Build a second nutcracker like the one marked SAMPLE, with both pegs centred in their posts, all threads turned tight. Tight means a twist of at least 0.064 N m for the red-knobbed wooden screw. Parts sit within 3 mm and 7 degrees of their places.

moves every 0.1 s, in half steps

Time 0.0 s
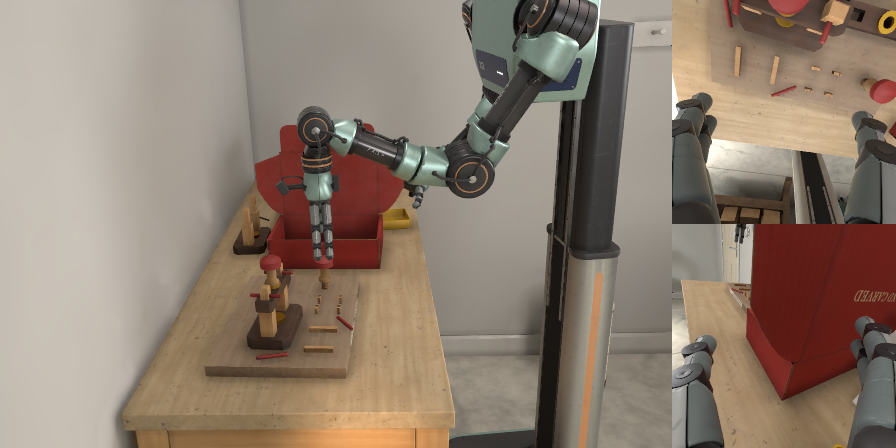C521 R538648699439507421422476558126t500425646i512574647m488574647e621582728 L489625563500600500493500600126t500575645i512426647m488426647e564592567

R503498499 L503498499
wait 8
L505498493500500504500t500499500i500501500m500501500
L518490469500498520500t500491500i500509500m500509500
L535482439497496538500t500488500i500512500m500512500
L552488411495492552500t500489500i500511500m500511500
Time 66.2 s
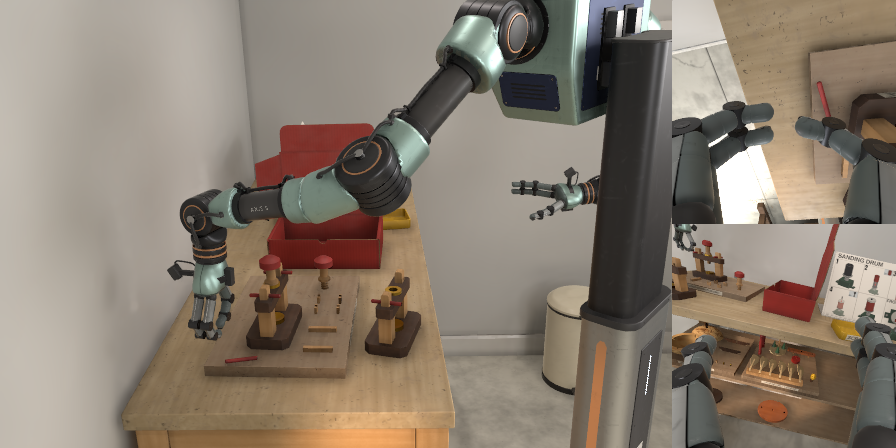C521 R624647671400507493492476597126t500425646i512574647m488574647e702582629 L440653519498600498519503598018t500518629i512483631m488484631e514573494

L518546573506436496500
L512538551503460497500
L508522526501480498500
L504506506500492500500
hold
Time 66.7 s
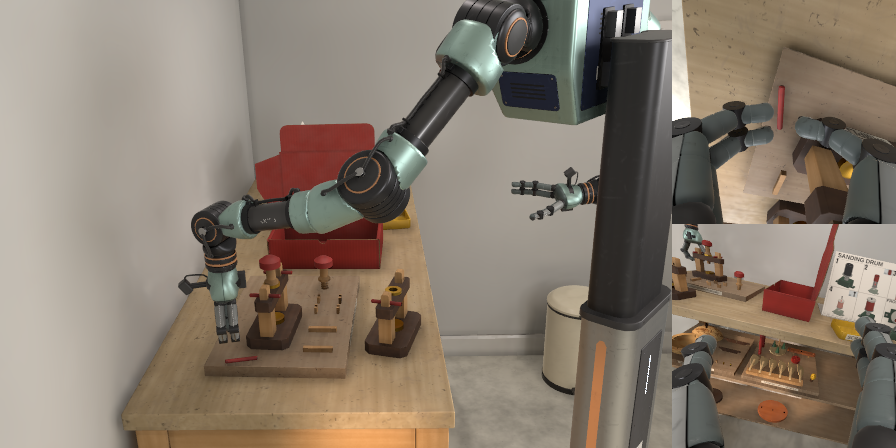C521 R624647672400507493492476597126t500425646i512574647m488574647e702582629 L443661531500600500485500599018t500518629i512483631m488484631e514580504

hold
hold
hold
L501522498
L499544497500502500500
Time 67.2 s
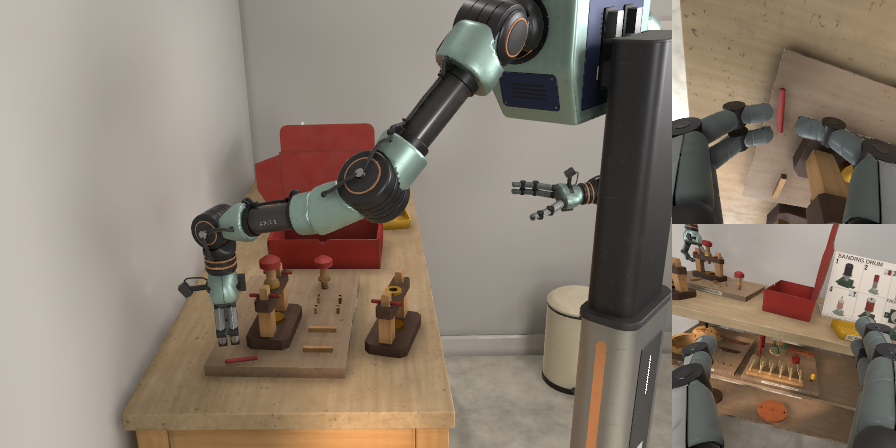C521 R624647672400507493492476597126t500425646i512574647m488574647e702582629 L443663531500600500485500599018t500518629i512483631m488484631e514581505

L503554499
L501546498
L503538499
L501528498
L503520499
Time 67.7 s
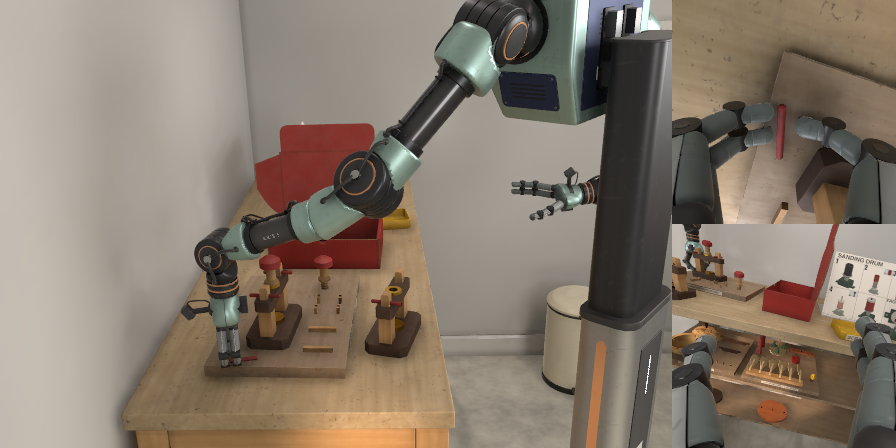C521 R624647672400507493492476597126t500425646i512574647m488574647e702582629 L443675531501600500485500599018t500518629i512483631m488484631e513582514

L503514499
hold
L503502499
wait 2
Lt500495500i500505500m500505500
hold
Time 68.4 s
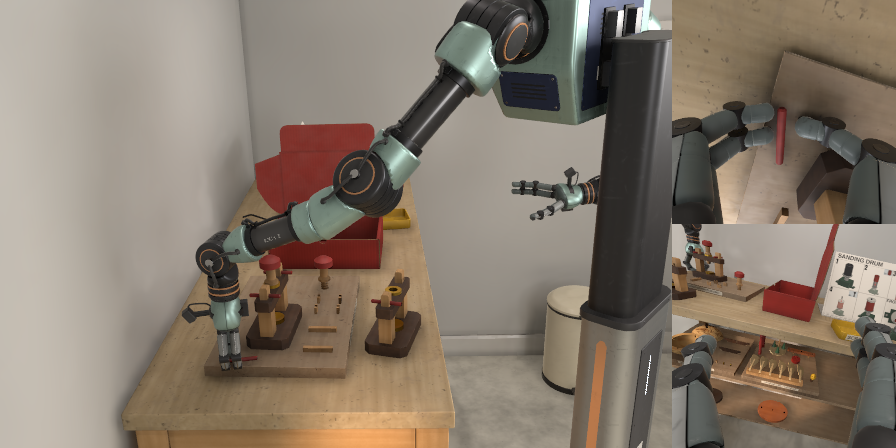C521 R624647672400507493492476597126t500425646i512574647m488574647e702582629 L443676531500600500485500599016t500517629i512484631m488484631e512582516

Li500505500
Lt500496500i500505500m500505500
Li500505500m500505500
Lt500497500
Lt500502500i500502500m500500501
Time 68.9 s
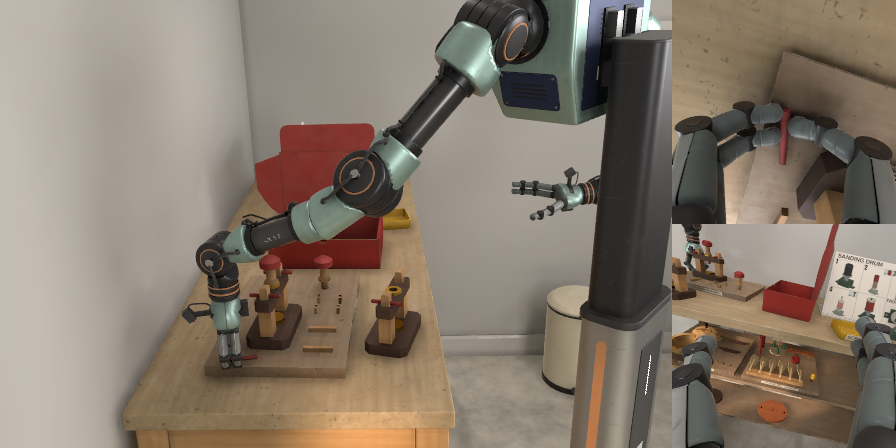C521 R624647672400507493492476597126t500425646i512574647m488574647e702582629 L443676531500600500485500599004t500512629i512491630m488491630e512582516

Lt500500499i500500499m500500499
Lt500498498i500502499m500502499
Lt500496498i500501499
Li500502500
hold
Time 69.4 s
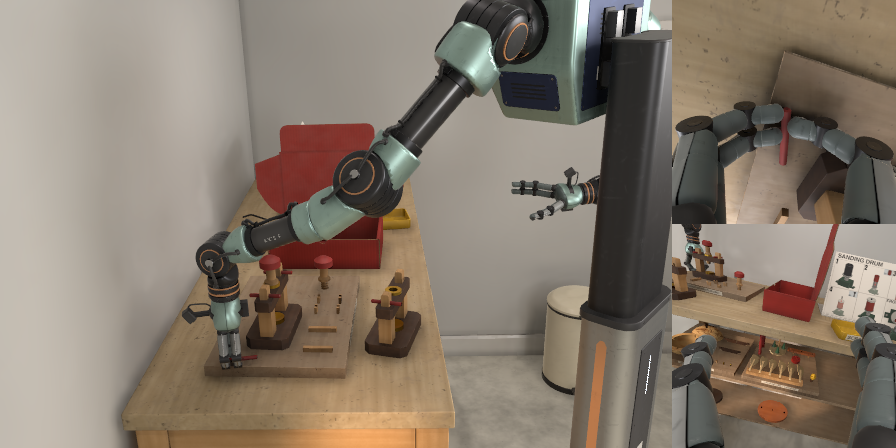C521 R624647672400507493492476597126t500425646i512574647m488574647e702582629 L443676531500600500485500599003t500512628i512492630m488492630e512583516

L503496499t500498500
L503490499
L501484498i500502499
L499478497t500497499i500502499m500503499
L501474498t500496498i500503499
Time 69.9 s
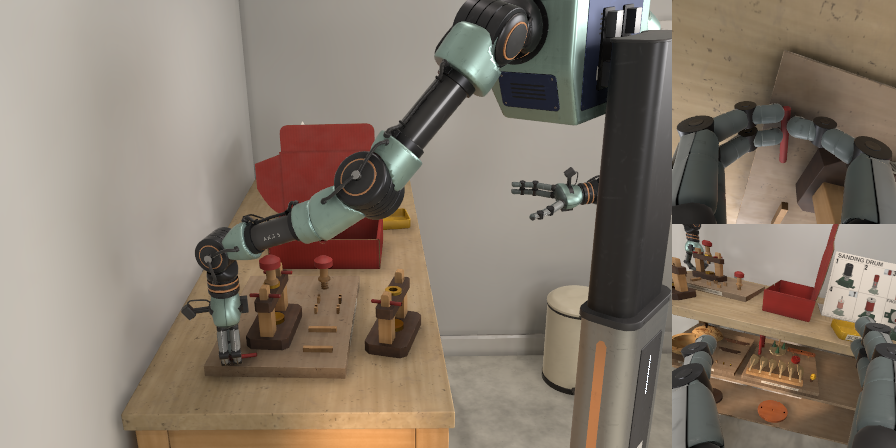C521 R624647672400507493492476597126t500425646i512574647m488574647e702582629 L443674531500600500485500599002t500511629i512492630m488492630e513583513

L503470499
L503472499
hold
hold
hold
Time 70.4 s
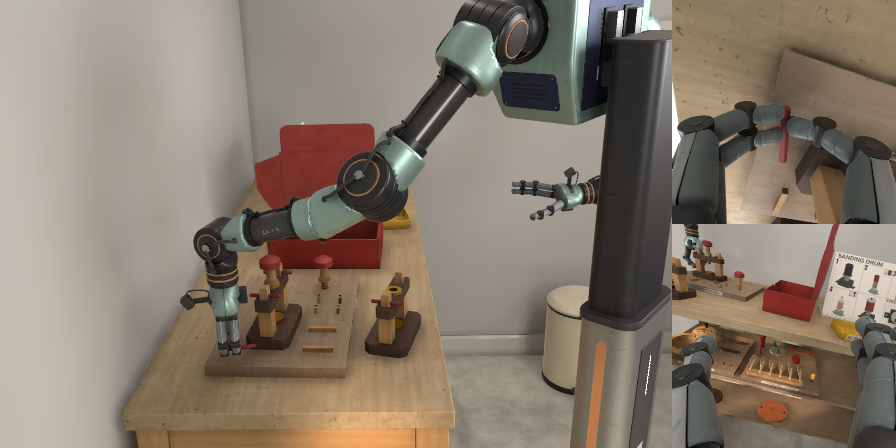C521 R624647672400507493492476597126t500425646i512574647m488574647e702582629 L443669531500600500485500599002t500511629i512492631m488492630e514582510

L495462507501506512500
L489426515500514524500
L484410526500518539500
L479410539503520549500
L474408554501524546500
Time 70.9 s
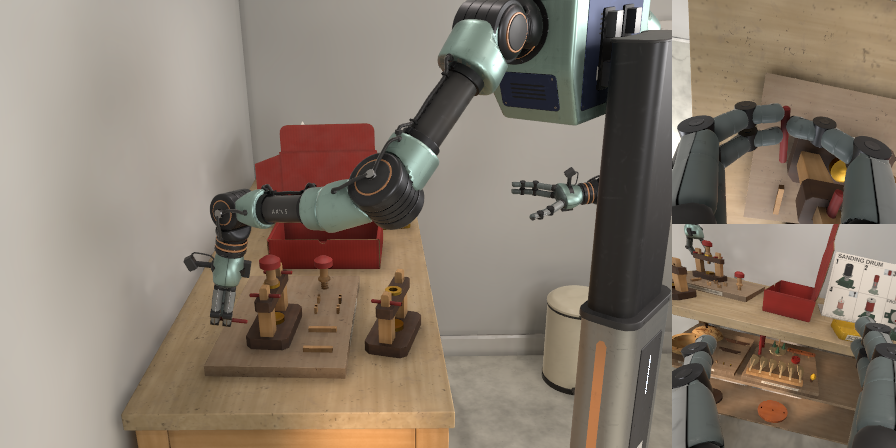C521 R624647671400507493492476597126t500425646i512574647m488574647e702582629 L438652536474597502498498600002t500511629i512492631m488492631e519579494

L471406566499526541500
L478404571497528527500
L494402569494532513500
L527408558492534503500
L563418545490534498500
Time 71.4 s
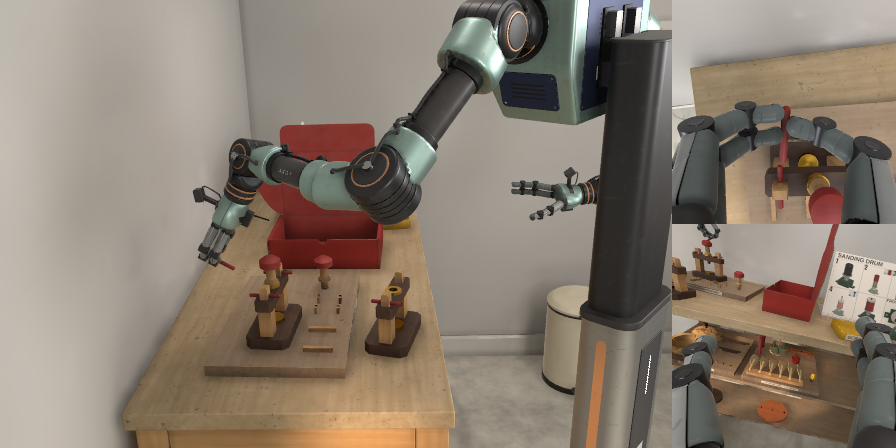C521 R624647672400507493492477597126t500425646i512574647m488574647e702582629 L436627554456589509525503597002t500511629i512492631m488492631e517576492

L596442531492532494500
L614466519492530492500
L623492514493528490500
L622512516493526490500
L609536521493522495500
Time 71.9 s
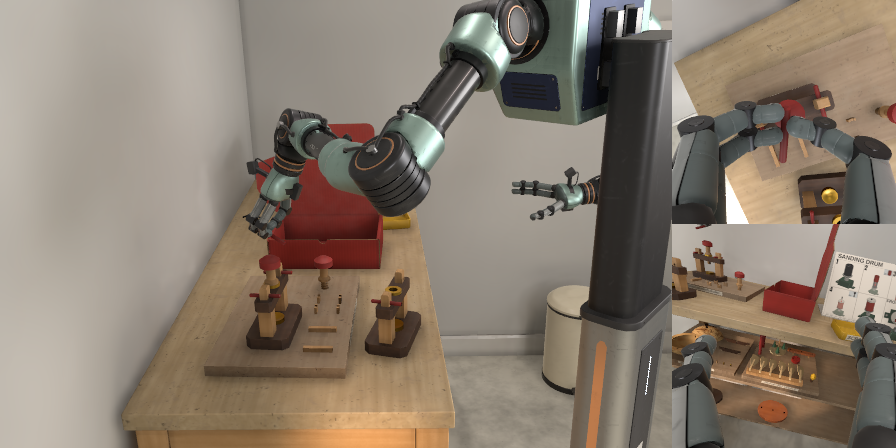C521 R624647671400507493492476597126t500425646i512574647m488574647e702582629 L464620561464592513550508586002t500511629i512492631m488492631e520570482

L589552526496520500500
L555540520
L521516507498504499500
L503502499
hold
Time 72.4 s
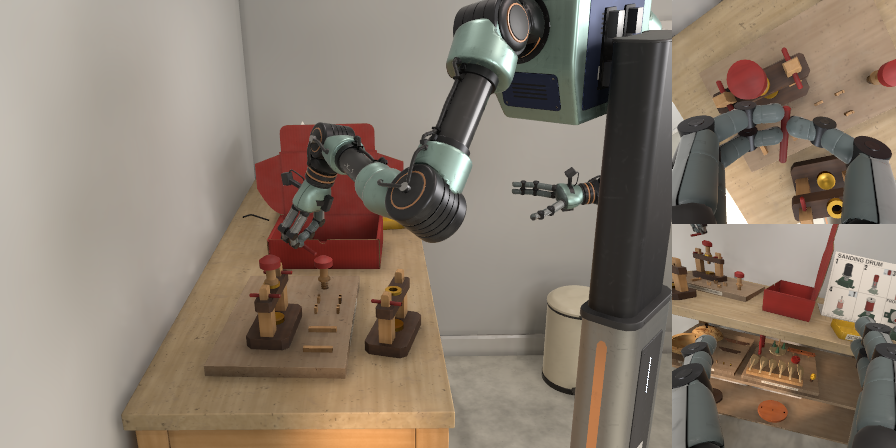C521 R625647672400507493492476597126t500425646i512574647m488574647e702582629 L477628565465593514558510581002t500511629i512492631m488492631e532582486

hold
hold
B498497500
B490488500
Li500504497 B480476500
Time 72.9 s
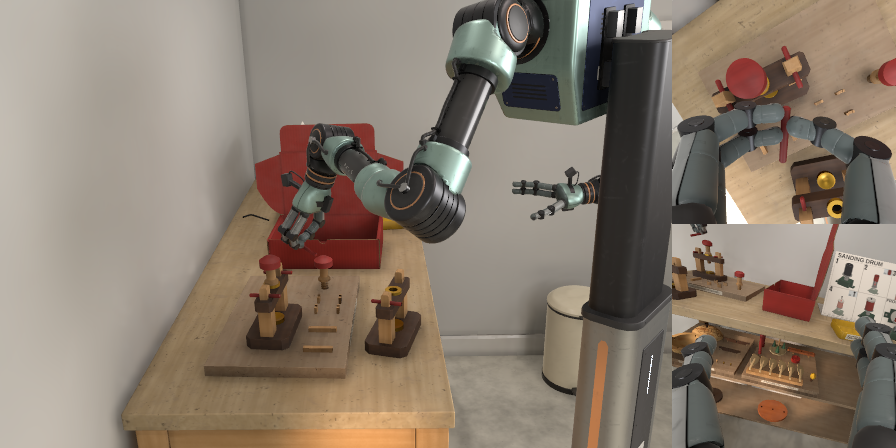C521 R626647672401508493492476597126t500425646i512574647m488574647e704582629 L477628565466593514558510581002t500511629i512492631m488492631e535582486

B472467500
B470465499
B473469499
B483481500
hold
